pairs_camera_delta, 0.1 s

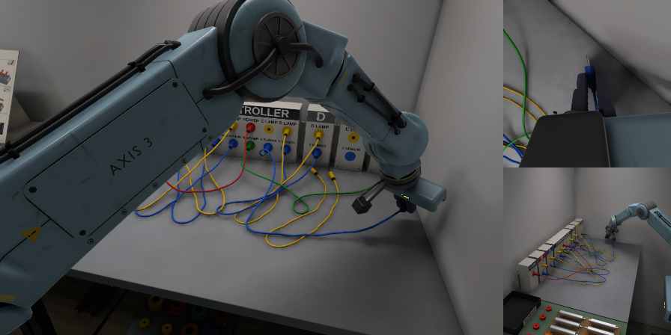R 315 74 653, 40 64 66, 58 38 -72, 11. Base. Camera 1238, 1 -88 -47

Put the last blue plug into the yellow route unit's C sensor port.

position x=-17 y=-12 z=+3 rotation rx=-0.8 ry=-2.0 rz=-2.4 grip=-11 | base forward=+0 left=+0 turn_left=+0.0
